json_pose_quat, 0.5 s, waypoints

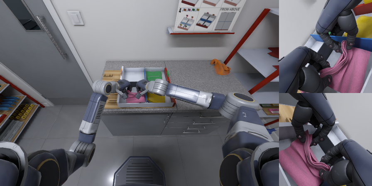R 541 -6 86, 14 9 -99, 84 52 17, 2, tips 15 38 124, 23 55 125, 6 54 125, -10 43 56, -22 41 51. L 540 80 88, 15 -9 -98, -83 53 -17, 1, tips 16 -40 123, 24 -58 125, 5 -55 124, -11 -43 56, -22 -42 51. Base. Head 0 52. Camera 109 0 634, 61 0 -79, 0 -100 0
{"right": {"position": [0.541, -0.006, 0.086], "rotation": [0.040, 0.485, 0.870, 0.075], "gripper": 0.002, "thumb": [0.015, 0.038, 0.124], "index": [0.023, 0.055, 0.125], "middle": [0.006, 0.054, 0.125], "ring": [-0.010, 0.043, 0.056], "little": [-0.022, 0.041, 0.051]}, "left": {"position": [0.540, 0.080, 0.088], "rotation": [0.043, -0.480, 0.873, -0.076], "gripper": 0.001, "thumb": [0.016, -0.040, 0.123], "index": [0.024, -0.058, 0.125], "middle": [0.005, -0.055, 0.124], "ring": [-0.011, -0.043, 0.056], "little": [-0.022, -0.042, 0.051]}, "base": [0.000, 0.000, 0.000], "head": [0.000, 0.908]}

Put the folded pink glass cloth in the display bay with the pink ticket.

{"right": {"position": [0.559, -0.007, 0.078], "rotation": [0.041, 0.486, 0.870, 0.075], "gripper": 0.000, "thumb": [0.017, 0.055, 0.117], "index": [0.022, 0.046, 0.121], "middle": [0.005, 0.047, 0.121], "little": [-0.021, 0.041, 0.051]}, "left": {"position": [0.558, 0.081, 0.079], "rotation": [0.043, -0.480, 0.873, -0.075], "gripper": 0.000, "thumb": [0.017, -0.053, 0.117], "index": [0.023, -0.050, 0.122], "middle": [0.005, -0.050, 0.121], "ring": [-0.010, -0.043, 0.056], "little": [-0.021, -0.042, 0.051]}}
